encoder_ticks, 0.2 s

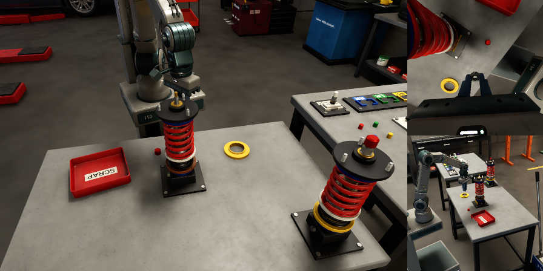R joints 27 10 28 112 -6 60 -109, 474 -14 177, -1 -1 -100, -92 -39 1, 18. Torso joints 371. Base. Camera 1134 -257 618, -71 34 -62, 43 90 0
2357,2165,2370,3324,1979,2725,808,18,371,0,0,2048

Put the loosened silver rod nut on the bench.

2329,2213,2361,3397,1943,2611,868,0,371,0,0,2048
